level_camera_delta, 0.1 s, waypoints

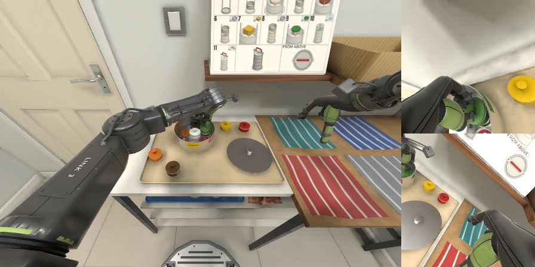R 359 281 330, 0 100 0, 0 0 100, 96, tips 15 -12 123, 23 106 124, 6 106 125, -10 40 66, -21 39 60. L 24 426 528, -1 100 0, 38 0 -93, 9, tips 15 -34 125, 23 -58 125, 6 -57 126, -10 -43 56, -22 -42 51. Base. Head 0 43. Camera 1281, 0 68 73, 100 0 0

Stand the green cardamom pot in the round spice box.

R500500500500500500500t500500500i500500500m500500500r500500500l500500500 L500506501500500500491t501486496i498508497m500507497r500500500l501501501 B500500500 E497499
